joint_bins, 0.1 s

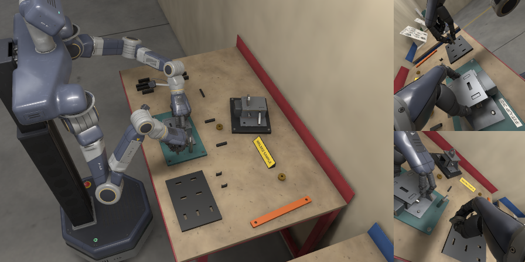R joints 71 27 -58 132 28 -105 10, 388 -264 145, 0 0 -100, 100 -1 0, 3, tips 15 37 124, 23 54 125, 6 55 125, -10 43 55, -22 41 51. L joints 14 65 -77 79 86 -66 -32, 440 -89 89, -8 -2 -100, 0 100 -2, 83, tips 15 2 124, 23 -97 127, 6 -96 125, -10 -43 56, -22 -42 51. Torso joints 581. Base. Camera 203 -1059 1197, 21 62 -76, 95 -32 0

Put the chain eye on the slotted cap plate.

128 128 128 128 128 128 128 0 128 128 128 128 128 128 128 128 128 128 128 128 128 128 128 128 128 128 128 128 128 128 222 128 133 128 128 126 127 128 126 128 128 128 128 128 128 128 128 128 128 128
